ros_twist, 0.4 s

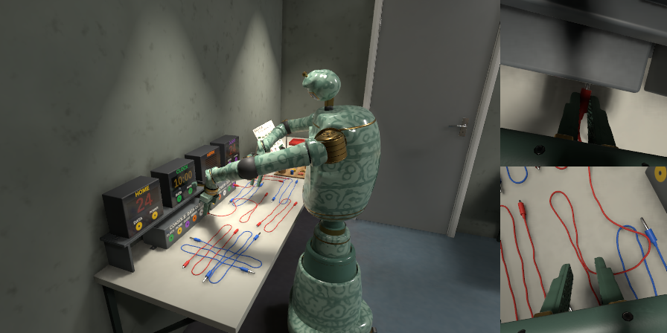R 407 -115 131, 17 40 -90, 92 -40 0, 29. L 621 83 50, 27 -6 -96, -22 -98 0, 11. Base. Camera 148 1291 753, 19 -92 -34, -98 -19 -2

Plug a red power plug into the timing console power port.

right_twist: {linear: {x: 0.000, y: 0.000, z: 0.000}, angular: {x: 0.00, y: 0.00, z: 0.00}}
right_gripper: {position: 0.029}
left_twist: {linear: {x: 0.022, y: -0.004, z: 0.003}, angular: {x: 0.00, y: 0.00, z: 0.00}}
left_gripper: {position: 0.000}
cmd_vel: {linear: {x: 0.000, y: 0.000}, angular: {z: 0.000}}
